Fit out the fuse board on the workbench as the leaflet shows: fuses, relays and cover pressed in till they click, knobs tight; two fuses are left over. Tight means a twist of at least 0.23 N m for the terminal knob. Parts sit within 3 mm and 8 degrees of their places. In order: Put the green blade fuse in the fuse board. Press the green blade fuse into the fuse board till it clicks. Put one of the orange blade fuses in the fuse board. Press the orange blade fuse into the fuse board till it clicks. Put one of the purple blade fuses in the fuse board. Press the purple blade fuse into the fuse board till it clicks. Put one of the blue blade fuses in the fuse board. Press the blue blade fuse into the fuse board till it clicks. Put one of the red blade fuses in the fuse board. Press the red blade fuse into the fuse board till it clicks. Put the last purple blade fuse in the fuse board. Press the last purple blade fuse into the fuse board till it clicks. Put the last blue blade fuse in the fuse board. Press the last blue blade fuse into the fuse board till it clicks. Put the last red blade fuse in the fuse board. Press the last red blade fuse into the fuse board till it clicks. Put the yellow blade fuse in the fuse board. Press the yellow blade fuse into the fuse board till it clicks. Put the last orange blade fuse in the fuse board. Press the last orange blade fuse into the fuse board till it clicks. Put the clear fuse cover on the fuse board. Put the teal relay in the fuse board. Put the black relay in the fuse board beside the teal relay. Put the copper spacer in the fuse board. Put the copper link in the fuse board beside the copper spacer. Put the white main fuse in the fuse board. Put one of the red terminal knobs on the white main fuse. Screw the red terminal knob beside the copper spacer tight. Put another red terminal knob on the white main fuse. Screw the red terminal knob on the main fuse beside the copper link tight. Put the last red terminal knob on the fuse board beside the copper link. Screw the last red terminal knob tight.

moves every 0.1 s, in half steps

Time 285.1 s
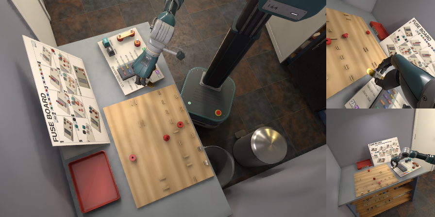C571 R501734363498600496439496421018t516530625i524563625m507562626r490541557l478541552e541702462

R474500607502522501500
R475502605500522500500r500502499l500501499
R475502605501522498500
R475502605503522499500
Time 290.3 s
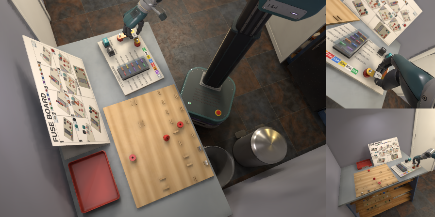C571 R486745423497600498414496449018t516529625i524562625m507562625r490543556l478542551e575692486

R501510498
R501508498
R502506497
hold
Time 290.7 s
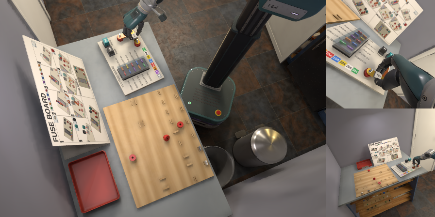C571 R486746423497600498414496449018t516529625i524562625m506562625r490543556l478542551e575693486

hold
Rt500509498i499496499m500494498
Rt500501500i500500501m500499500
Rt500499500i500501500m500501500
Rt500499500i500502500m500502500
Rt500499500i500502500m500502500
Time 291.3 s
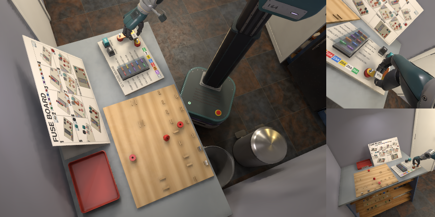C571 R486747423497600498414496449022t515527625i524564626m507563625r490543556l478542551e575693486

Rt500498500i500503500m500503500
Rt500492500i500508500m500508500r500498503l500498503
Rt500493499m500508500r500497504l500499503
Rt500496499r500498506l501498506
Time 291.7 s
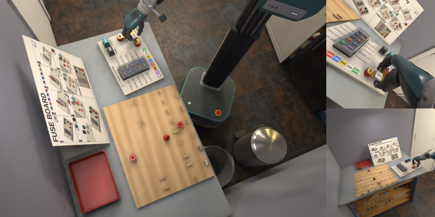C571 R486747423497600498414496449035t515521625i524571626m507571625r490541559l478541553e575693486

Ri500502500l501499503
hold
Rr500500502l500500502
R501492498r500500502
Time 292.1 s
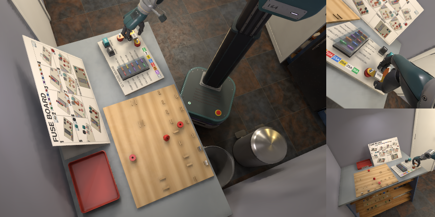C571 R486747423497600498414496449038t515520624i524573626m507573625r490540563l478540557e575693486

R501478498500498500500r500500502
R504462493500494500500r500500502l500500502
R509446484501488498500r500500502e487490507
R520448461501482498500l501500501e487504495
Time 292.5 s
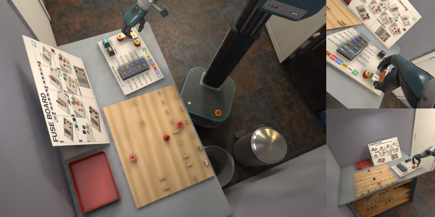C571 R487738421498600498417497444038t515520624i524573626m507573625r490540566l478540559e574690488

R535462430500476500500e481512489
R546480409502472501500
R551492400502472501500
R550498398500472500500
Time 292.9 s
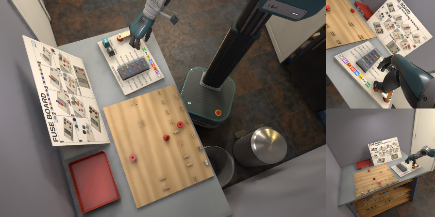C571 R497735402498600498430497429038t515520624i524573626m507573625r490540566l479540559e569694484

R552500399498470499500
R552498399500470500500
R552498399500472500500
R554498400501472498500
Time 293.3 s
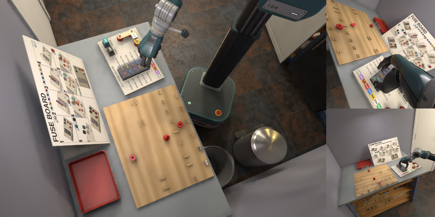C571 R508735381498600498446497416038t515520624i524573626m507573625r490540566l479540559e559699477

R554498400501470498500
R552498399498470499500
R552500399498472499500
R553500401500472500500
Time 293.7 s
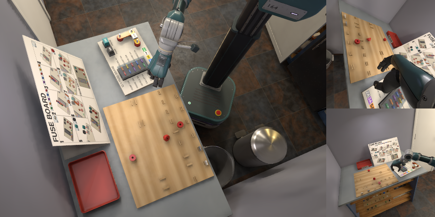C571 R519735360499600498465498406038t515520624i524573626m507573625r490540566l479540559e548705463

R553498401500472500500
R554498400500470500500
R554498400500470500500
R555498402498472499500
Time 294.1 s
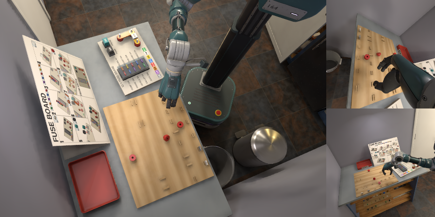C571 R530735338499600499486499401038t515520624i524573626m507573625r490540566l479540559e538710444

R554498404498472499500e490516403
R552506412498474499500
R545520424498476499500
R531536449500480500500
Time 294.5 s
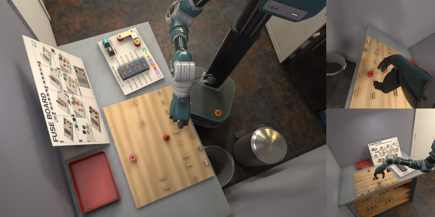C571 R539738321500600499505499400038t515520624i524573626m507573625r490540566l479540559e537712425

R517546473500482500500
R508544493498488499500
R503534502498494499500
R503522502
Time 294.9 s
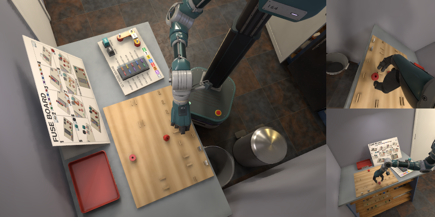C571 R540747319500600499512499401038t515520624i524573626m507573625r490540566l479540559e538713423

hold
R503502499
hold
hold
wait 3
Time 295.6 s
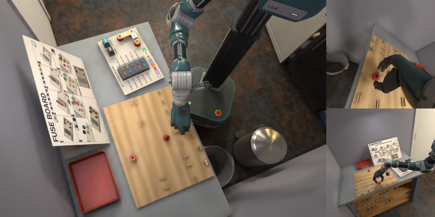C571 R540748318501600499512499401038t515520624i524573626m507573625r490540566l479540559e538713423

R504498505
hold
hold
hold
